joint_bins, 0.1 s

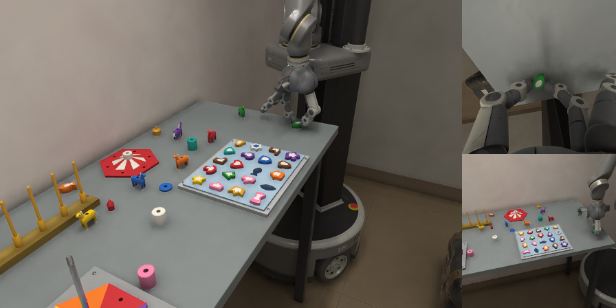R joints -55 16 -6 141 3 33 107, 244 247 828, -12 -3 -99, 23 -97 0, 20, tips 0 -24 176, 30 122 160, 0 20 179, -30 125 157. Torso joints 705. Base. Camera 910 1042 1278, -41 -77 -49, -88 48 -2

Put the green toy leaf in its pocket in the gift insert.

130 128 130 120 120 137 115 8 128 129 128 128 127 129 128 128 128 128 127 129 128 128 128 128
